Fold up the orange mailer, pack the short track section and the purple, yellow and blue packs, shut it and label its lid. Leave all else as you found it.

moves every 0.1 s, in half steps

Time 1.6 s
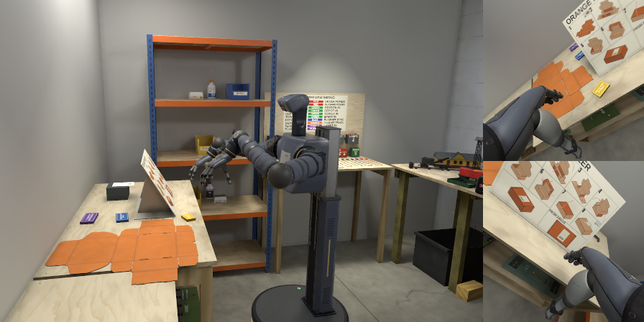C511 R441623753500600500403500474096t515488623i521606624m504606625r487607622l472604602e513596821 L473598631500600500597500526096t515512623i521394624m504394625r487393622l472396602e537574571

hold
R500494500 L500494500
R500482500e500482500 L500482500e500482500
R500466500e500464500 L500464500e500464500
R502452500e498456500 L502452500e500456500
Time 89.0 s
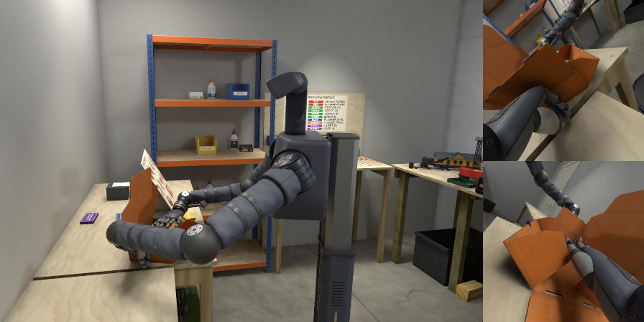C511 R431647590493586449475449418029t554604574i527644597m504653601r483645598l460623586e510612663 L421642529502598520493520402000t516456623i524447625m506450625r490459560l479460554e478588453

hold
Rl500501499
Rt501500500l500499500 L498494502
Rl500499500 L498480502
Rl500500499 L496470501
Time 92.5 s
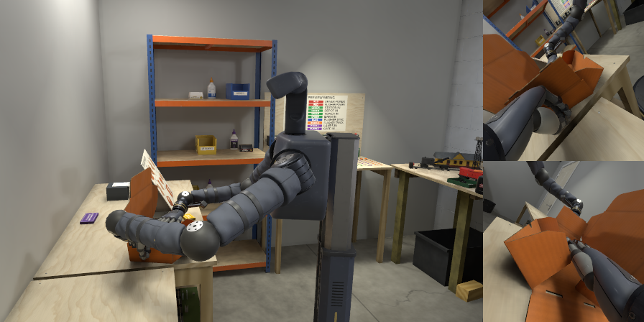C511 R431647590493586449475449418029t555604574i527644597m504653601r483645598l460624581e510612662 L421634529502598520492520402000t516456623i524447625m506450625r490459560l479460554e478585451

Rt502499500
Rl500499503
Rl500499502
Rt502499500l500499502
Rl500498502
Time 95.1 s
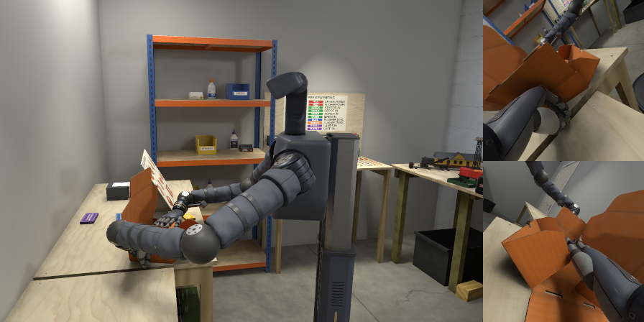C511 R431647590493586449475449418029t554604574i527644597m504653601r483645598l460624584e510613663 L421642529502598520492520402000t516456623i524447625m506450625r490459560l479460554e478588452

hold
hold
hold
Rt501500500l500500499
hold
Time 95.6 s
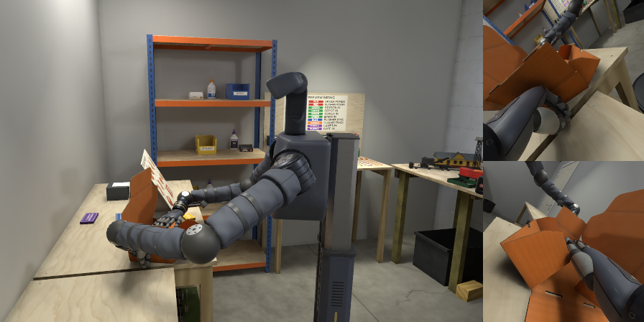C511 R431647590493586449475449418029t555604574i527644597m504653601r483645598l460623585e510612663 L421642529502598520492520402000t516456623i524447625m506450625r490459560l479460554e478588452

Rl499500500
Rt501499501l500499501
Rl500499501
Rl500499502
Rt502499500l500500501
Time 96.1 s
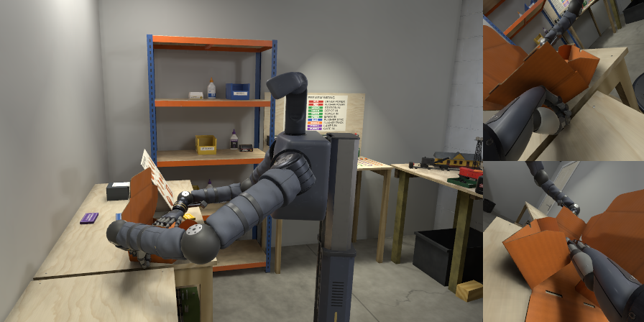C511 R431647590493586449475449418030t555604575i527644597m504653601r483645598l460624584e510613663 L421642529502598520492520402000t516456623i524447625m506450625r490459560l479460554e478588452

Rl500499502 L498502502
Rl500499500 L498494502
Rl500499501 L498480502
Rl500499501 L498470500
Rl499500499 L498468502
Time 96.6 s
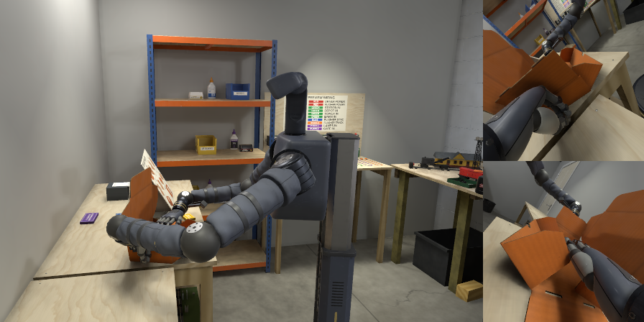C511 R431647590493586449475449418030t555604575i527644597m504653601r483645598l461621587e510612663 L421637529502598520492520402000t516456623i524447625m506450625r490459560l479460554e478586451

L496476501496500499500
L496490501488500500500
L498500500480500501500
Rt501500500l500502497 L498502498478500502500
Rl500502496 L498506500476500500500
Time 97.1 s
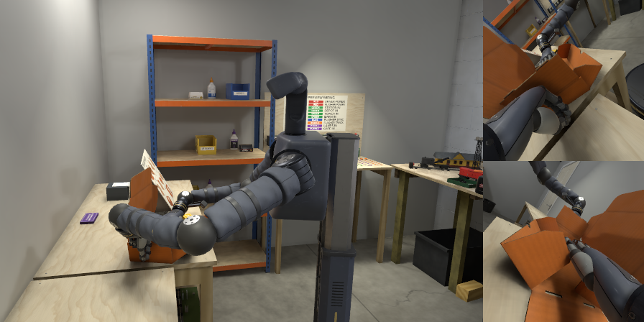C511 R431647590493586449475449418030t556604574i527644597m504653601r483645598l460621588e510612663 L421635528501600505493505400000t516456623i524447625m506450625r490459560l479460554e476582452

Rl500502496 L497508507470500501500
Rt501500500l499502495 L498508511464500502500
Rl499503494 L497510509462500502500e469468531
Rt501500500l499503494 L497506509472500503500
Rt501500500l499503494
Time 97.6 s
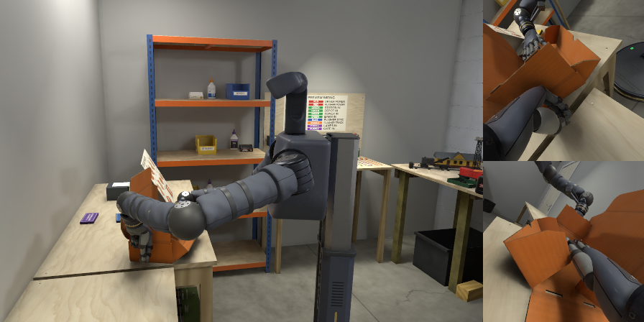C511 R431647591493586449475449418030t557604574i527644597m504653601r483645598l460625581e510612662 L421636528499598478493478403000t516456623i524447625m506450625r490459560l479460554e469576458

Rl500501498 L498500502502500500500
Rt499500500l500499501 L498498500510500498500
Rt501499500 L498498502514500500500
Rt501500500l500498503 L498498502514500500500
Rt501499500l500499503 L498498500516500497500
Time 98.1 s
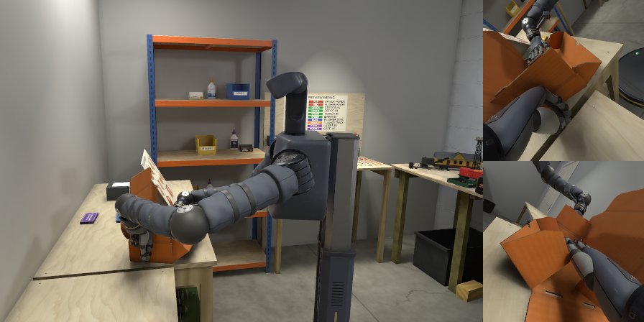C511 R431647590493586449474449418029t555604574i527644597m504653601r483645598l460625581e510612662 L421635529499599488493488401000t516456623i524447625m506450625r490459560l479460554e471577456

Rt500500501l500499503 L496498499518500497500
Rt501499501l500499503 L496500499518500499500
Rt501499501l500498503 L496500501518500499500
Rt502499500l500498503 L498500498518500499500
Rl499498502 L498498498520500499500
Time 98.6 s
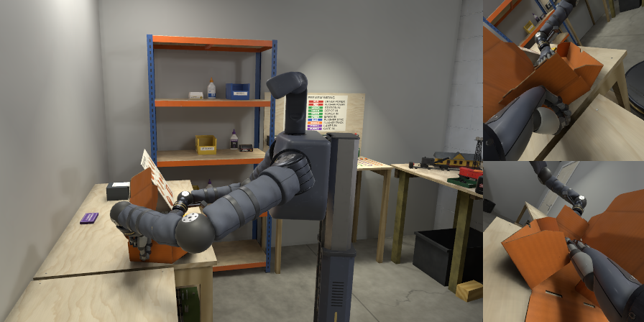C511 R431647590493586449475449418029t554604575i527644597m504653601r483645598l460624584e510612663 L421635529500600506493506400000t516456623i524447625m506450625r490459560l479460554e475581453

Rt502499500 L498498498520500497500
Rl499499501 L498498498520500497500
Rl500499502 L496498499516500499500
Rt501500500l500498502 L496502501508500499500
Rl501499502
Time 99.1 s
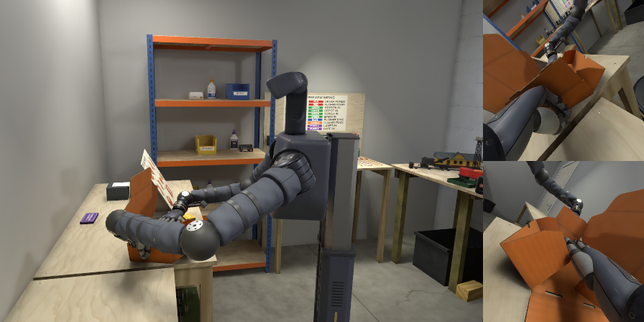C511 R431647590493586449475449418029t555604574i527644597m504653601r483645598l460622586e510612663 L421634529502598520493520402000t516456623i524447625m506450625r490459560l479460554e478585451

L498502502
Rt502499500
Rl500498502
Rl500497503
Rl500498502
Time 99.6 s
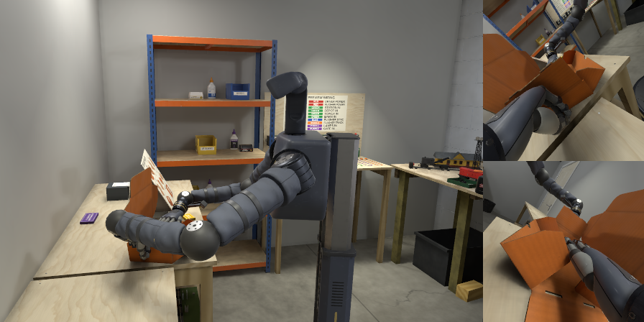C511 R431647590493586449475449418030t555604574i527644597m504653601r483645598l460621587e510612663 L421634529502598520493520402000t516456623i524447625m506450625r490459560l479460554e478585451

Rl500500499 L498510502
Rt501500500 L499522504
Rl499501498 L497528505
Rt501499500 L496524503
Rt501499500l500499501 L498522500
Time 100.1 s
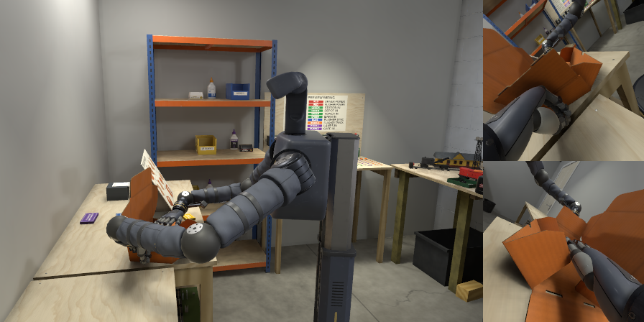C511 R431647591493586449475449418029t555604574i527644597m504653601r483645598l460622585e510612663 L421639529502598519493520402000t516456623i524447625m506450625r490459560l479460554e478587452

Rl500499501 L498520500
Rt501500501 L496512503e500498500
Rt502499501
hold
Rt502499500
L498502500
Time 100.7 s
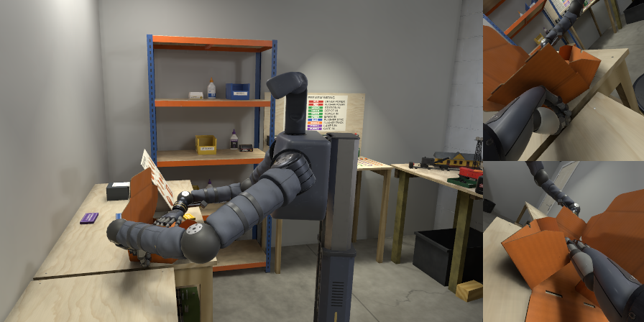C511 R431647590493586449475449418030t555604575i527644597m504653601r483645598l460622585e510612663 L421641529502598520493520402000t516456623i524447625m506450625r490459560l479460554e478587452

Rl500500501
Rt501499500
hold
Rt503499500l500501499
Rt505498500
hold
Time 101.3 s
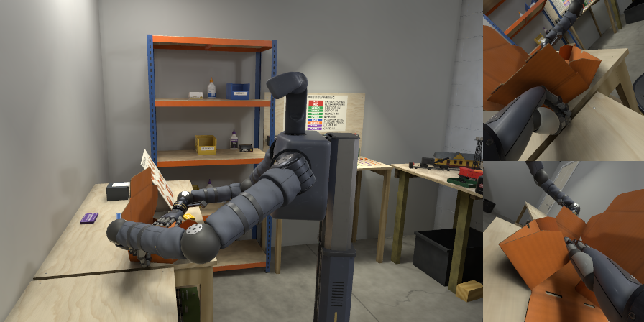C511 R431647590493586449474449418030t556604574i527644597m504653601r483645598l460624584e510612663 L421641529502598520493520402000t516456623i524447625m506450625r490459560l479460554e478587452

Rt502499500 L496506503
Lm499500500
Rt502499501l500499501 L498504502
Rt501499501
Rt499500501
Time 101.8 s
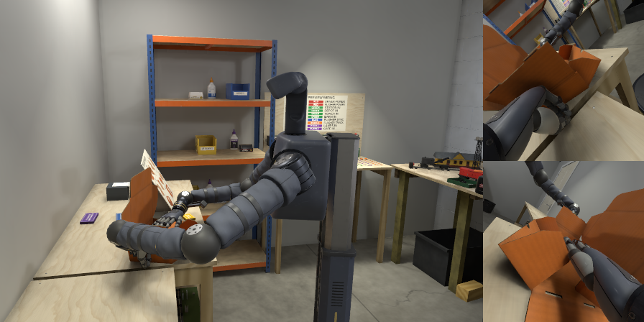C511 R431647590493586449474449418030t556604574i527644597m504653601r483645598l460623584e510612663 L421642529502598520493520402000t516456623i524447625m505450625r490459560l479460554e478588452

Rt497500501l499499501 Lm500501499
hold
Rt498500500
Rl500499501 Lm501501500
Rt501500500
Rt503499500l500499501
Rt502500500l500499501
Rt501500500l500499502
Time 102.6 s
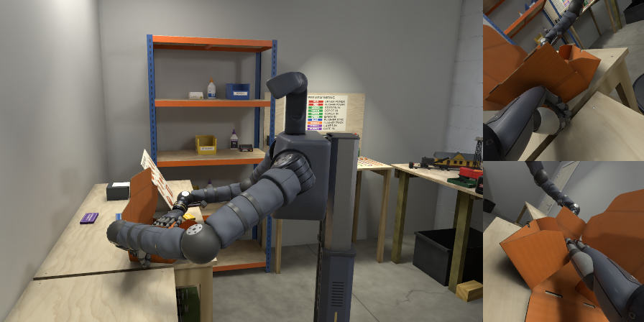C511 R431647590493586449475449418029t552605574i527644597m504653601r483645598l460622585e510612663 L421642529502598520493520402000t516456623i524447625m506450625r490459560l479460554e478588452

hold
Rt499500500l500500501
hold
hold
L496488501
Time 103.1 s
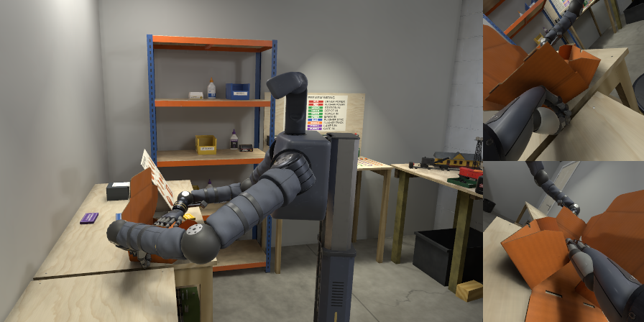C511 R431647591493586449475449418028t550605574i527644597m504653601r483645598l460623585e510612663 L421642529502598519493520402000t516456623i524447625m506450625r490459560l479460554e478588452

L496474501
L498468500
Rl501500500 L498472502
L496482501
Rl500500499
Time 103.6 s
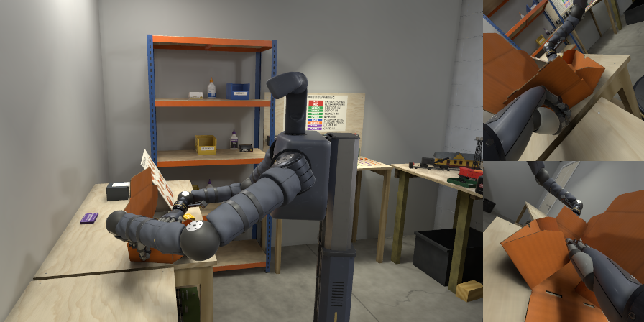C511 R431647591493586449475449418028t550605574i527644597m504653601r483645598l461623586e510612663 L421635529502598519493520402000t516456623i524447625m506450625r490459560l479460554e478585451

Rl499500499 L498502502
hold
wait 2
Rt501500501l499502497 L497480480495500505500t500499500i499501500m500499500r500500501l500500501
Rl499502496 L496458460489500510500t500507500i500495500m500493500r500500502l500500502
Rl499502496 L496448452488500512500t500514500i501489500m500486500r500499503l500500503
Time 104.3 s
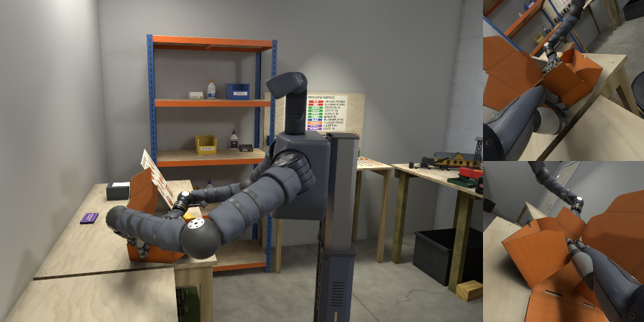C511 R431647591492586449475449418028t551605575i527644597m504653601r483645598l460621587e510612663 L421630524498599516493516402000t516457623i524446625m506449625r490459561l479460555e479582448

Rt503499500l499502496 L496446452488502514500t500516500i501487500m500485500r500499503l500500503e517458465
Rt504499500l499502495 L497422460491500518500i500491500r500500502e520450462
Rl499503494 L500402478494498523500r500500502
Rt503499499l499504493 L507418527494498525500t499502501m500498500r500501501l500500501
Rl499503493 L509454580494498525500r500501501
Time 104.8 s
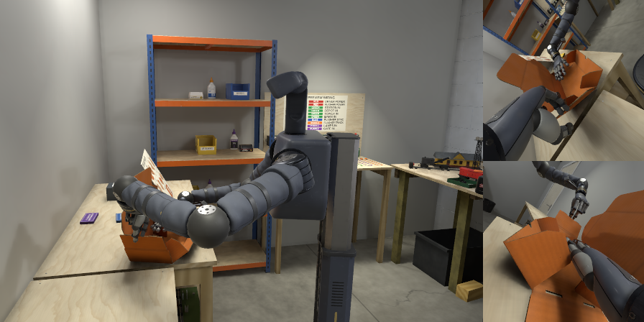C511 R431647590492586449475449418029t555604575i527644597m504653601r483645598l460624584e510612662 L421609518479597508491506401024t516473624i524434625m506434625r490458565l478460558e484571439

Rl499504493 L507504606496498525500r500501501
Rl500503493 L505544607496498525500l501501501
Rt503499501l500502495 L505580590496498527500e474534539
Rt504499501l500499499 L502592573496500525500e483542533
Rt503499501 L501564542498500514500e491530522
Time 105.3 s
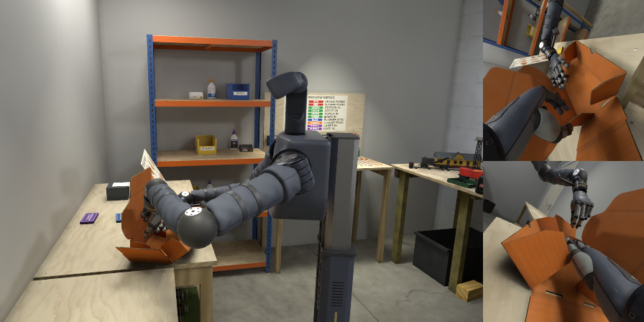C511 R431647590494586449474449418029t556604574i527644597m504653601r483645598l459628575e510612662 L422621543456590503492499400025t515473624i524434625m506433625r490459566l479461560e476577449

Rl500498503 L500524514501500506500
Rl500498504 L498506500
Rl500498505 L498504498
Rt502499501
Rl499498504
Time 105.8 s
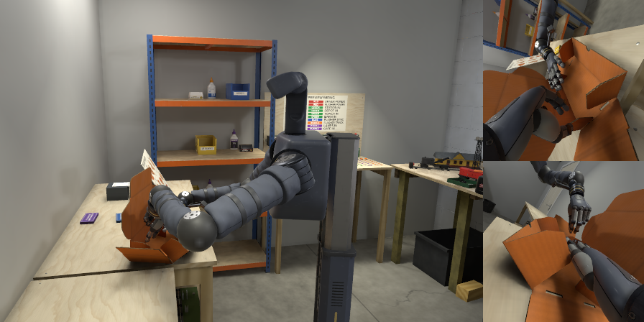C511 R431647590493586449475449418030t556604574i527644597m504653601r483645598l460626579e510612662 L422624545453588503492500400025t515473624i524434625m506433625r490459566l479461560e476579449

L496504499
Rt502499500l499498503
Rt501500500l500498503
L496502501
Rl501498503
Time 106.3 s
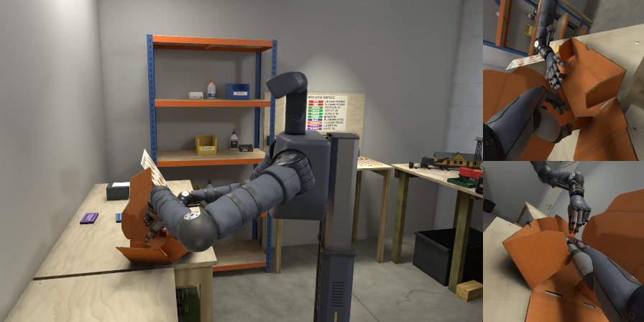C511 R431647590493586449475449418030t558603575i527644597m504653601r483645598l459624583e510612662 L422624544453588503492500400025t515473624i524434625m506433625r490459566l479461560e477579449

Rt501500500l501498503
Rt501500500l501498503
Rl500498503 L496504503t500496500i500502500m500503500
Rl500498503 L488518504t500495499i500501500m500502499
Rt500499500 L480534503t501482495i499508498m500508497r500500498l500500498
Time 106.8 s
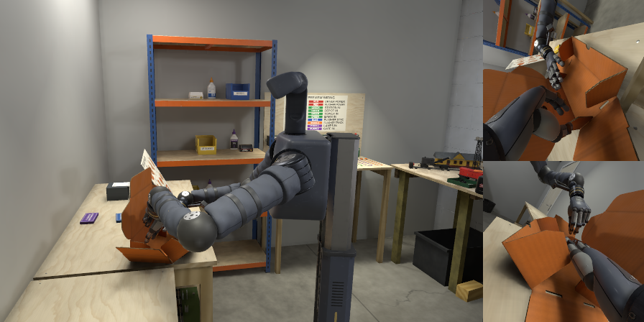C511 R431647591493586449475449418030t557604574i527644597m504653601r483645598l460622586e510612662 L421625545453588503492500400020t515470624i524435625m506435625r490459566l479461560e476579450

Rt499500500l500499501 L476542504t500497499i500501500m500501500r500501500l500500499
Rl500499501 L477542506t501485495i499507498m500507498r500500499l500500499
Rt502499500 L485528505t502484494i499508498m500508497r500500497l500499498
Rl500501500 Lt502481493i499509497m499509496r500500497l501500497
Lt502484493i499507497m499507497r500500497l501500497
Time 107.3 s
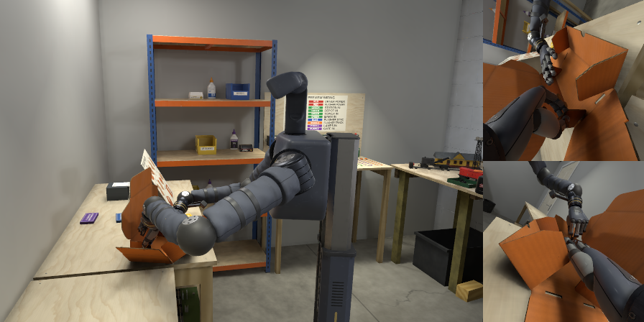C511 R431647590493586449475449418030t555604574i527644597m504653601r483645598l460622587e510612662 L417633545453588503492500400000t516457621i523443623m506444622r490460563l479460557e476583453

Rt503499500 Lt499507503i500496502m500496503r500500503l500501503
Rt500500501 Lt501491497i499504499m500503500r500500502l500500502
Rt503499500 Lt503477488i498512496m500511495r500499499l500499500
Rt502499500l500501499 Lt505468481i498516492m499515491r500500497l501499497
Rt499500500l500501498 Li498514493m499513492r500500497
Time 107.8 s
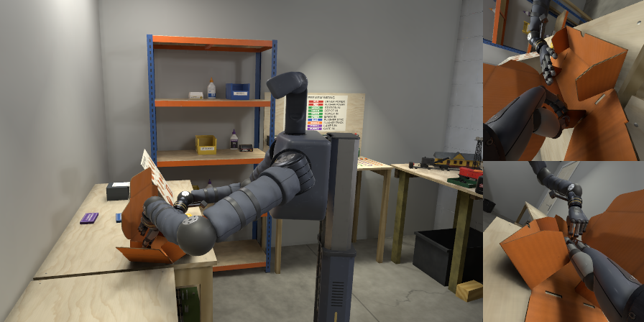C511 R431647590493586449475449418030t556604574i527644597m504653601r483645598l461622587e510612663 L417633545453588503492500400000t516457621i522444623m505445622r490459562l479460556e476583453

L499506504t505468481i498516493m500514493r500500497l500500498
Rt502499500l499501498 L499512504l500500498
Lr500500497l500500498
Lr500499497l500499498
Rt504499501l499502496 L498514502
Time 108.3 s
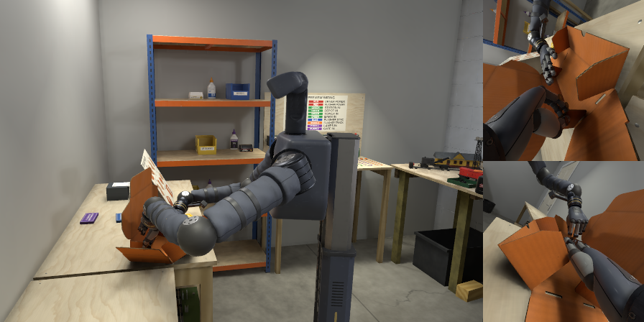C511 R431647590493586449474449418030t555604574i527644597m504653601r483645598l460621587e510612662 L417633545453588504492500400000t517457621i525445623m506446622r490460558l479460553e476583453

hold
R503518504l500502496 Lr499499499l500499498
R499498508t499500501l500503495
R500474514t498501500l500503494
R520460523498500500500l499504493 Lr500499499
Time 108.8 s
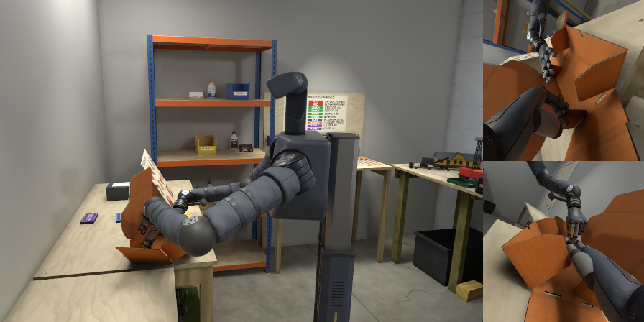C511 R431645592495586449474449418030t557603575i527644597m504653601r483645598l461623586e510611664 L417633545453588504492500400000t517457621i525445623m506446622r490458557l478458551e476583452

R548460533499500508500l499502497 L500514502498500498500
R565466538500500512500
R567466540500500512500t501500500
R565468540500500512500l500501499e574462553
R561470537500500512500e569456548
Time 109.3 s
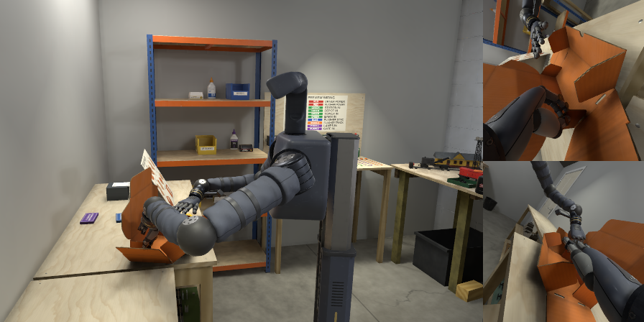C511 R447634602485585449479447418030t557604574i527644597m504653601r483645598l460623586e528604678 L417633545453588504492500400000t517457621i525445623m506446622r490457556l478458551e476583453

R538482522t498501500
R513494508t499500500l500501498
R498502500
hold
Rl500501499 Li495516492
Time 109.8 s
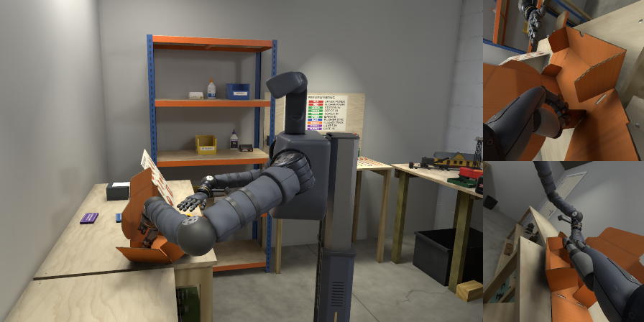C511 R453631604482584449481447418030t555604574i527644597m504653601r483645598l460622586e534600682 L417633545453588504492500400000t517457621i525445623m506446622r490457556l478458551e476583453

hold
hold
R496500503l499501498
hold
hold
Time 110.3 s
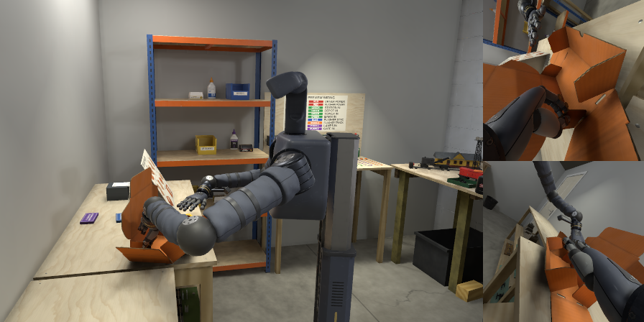C511 R452631605483584449481447418030t556604574i527644597m504653601r483645598l460623586e534600682 L417633545453588504492500400000t517457621i524445623m506446622r490457556l478458551e476583453

Rl500501499
hold
R498510500
R498526500500500502500l500502498
R496540501
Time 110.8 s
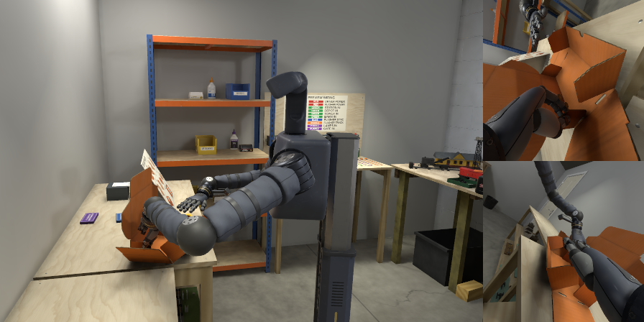C511 R452634605482584449481447418030t556604574i527644597m504653601r483645598l460624585e534601681 L417633545453588504492500400000t517457621i524445623m506446622r490457556l478458551e476583453

R494550501
R490550502
R480536503 Lt505467480m499512494
R468524503
R458520503
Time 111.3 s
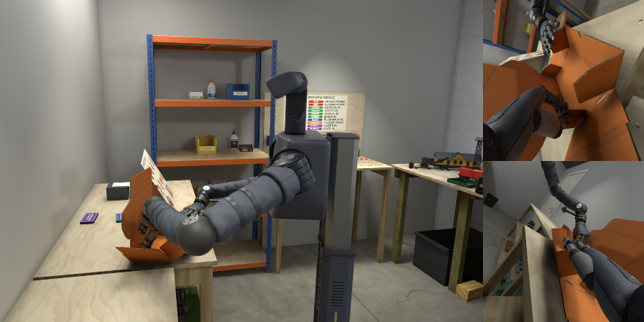C511 R448644605482584449481446418030t556604574i527644597m504654601r483645598l460624584e532607676 L417633545453588503492500400000t517457621i524445623m509446623r490457556l478458551e476583453

R452520506500500500500m500499502
R452522506 L500514500
R454526505t499500501i500498503
R454532505t499499503i500497503e463508482
R462534504503500495500t498499504i500498502
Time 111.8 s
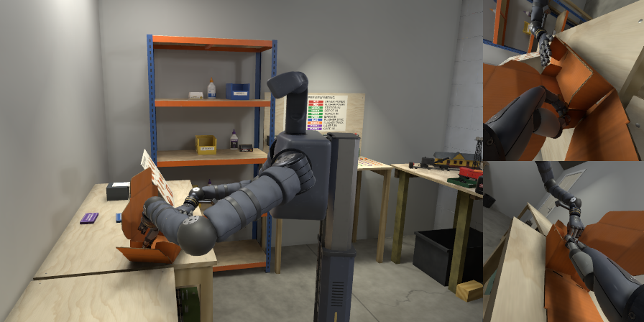C511 R436645606482583447481445419026t555607568i527644597m504653602r483645598l460624584e521611670 L417633545452588504492500400000t517457621i524445623m509446623r490457556l478458551e476583453

R476532504504500489500t500497506
R490528502504500485500t503496507i500501499m500500499
R498526498503502481500t502495508l500499500
R501526496503502483500t500495509
R500526498504502489500t499495509l498497503
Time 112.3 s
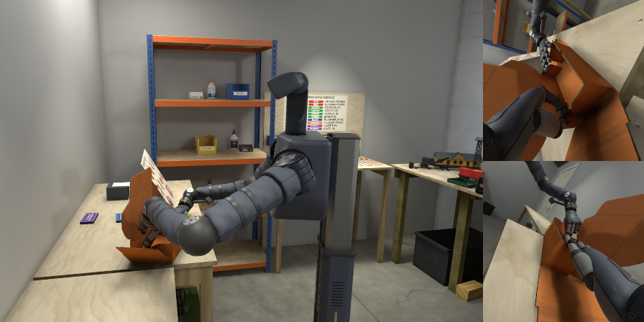C511 R434646606493584446475446420029t560604570i527643597m504653602r483645598l462626581e516610668 L417633545452588503492500400000t517457621i524445623m509446623r490457556l478458551e476583453

Rt495497510
Rt496496509l497496504
Rt494497509l496496504
Rt495497508l496496503
Rl496496503 L494504501500500500500
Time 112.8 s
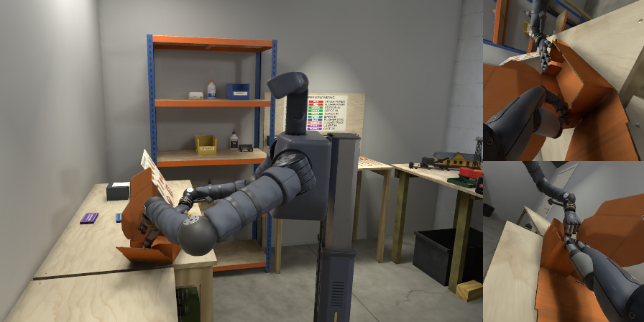C511 R434646606493583445474445420030t557604574i527643597m504653602r483645598l461625583e516610668 L417633545452588504492500400000t517457621i524445623m509446623r490457556l478458551e476583453

Rt496496508l496495503
Rl495496502
Rl496497501
Rt496496508l497497501 L494504501
Rl498497502
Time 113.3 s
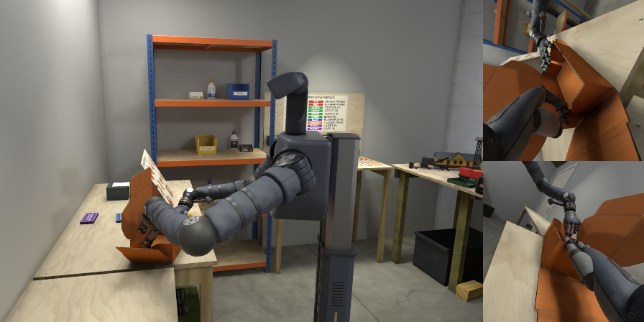C511 R434646606494584445474446420029t557604574i527643597m504653602r483645598l459623583e515610668 L417633545452588504492500400000t518457621i524445623m509446623r490457556l478458551e476583453

Lt505468480m496513493
Rl499498503
Rt495497508l499498503
Rl500498503 Lt503481491i497510496m500508496
Rt494497508 Lt501498499i500501499m501502499
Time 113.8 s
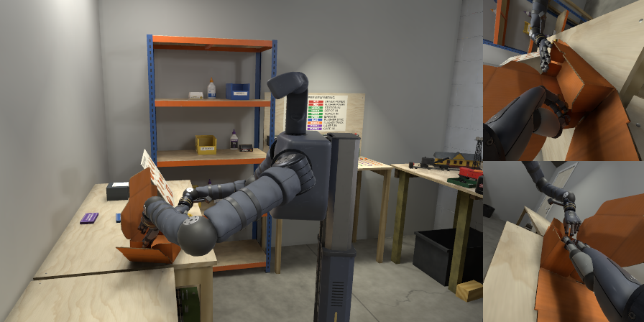C511 R434646606494584445474446420030t557603574i527643597m504653602r483645598l458623583e515610668 L417633545452588504492500400000t517457621i524444624m505446623r490457556l478458551e476583453

Rt494497509l500497504 Lt500501500i500499500m502499500
Rt495496508l500497504 Lt500502500i501498500m501497500
Rt495496509 Lt500503500i501497500m501496500
Rt495497507l501496505 Lt500509501i501492501m501492501r500501502l500501501
Rt494497508l501497504 Lt499512502i500491501m500492501r500501504l500501504
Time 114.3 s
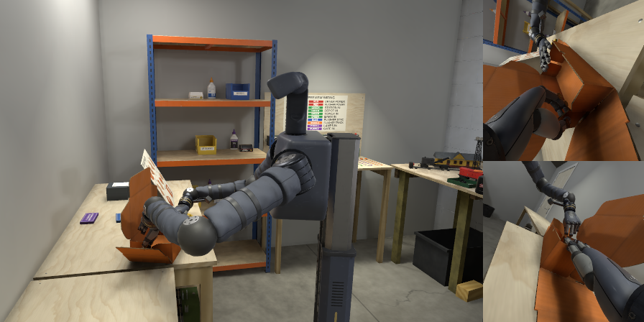C511 R434646606494583445474446420028t553605575i527643597m504653602r483645598l459623584e515610668 L417633545452588504492500400006t517462622i525440624m508441624r490458556l478458551e476583453

Rt498495508 Li499494501l501502506
Rt500494508 Lt498506502m499497501r500501506l500500504
Rt501494507 Lm499498501l500500502
Rt503494506 L500496502500500498500r500501505l500500502
Rl499496505 L510480500497500496500r500501503
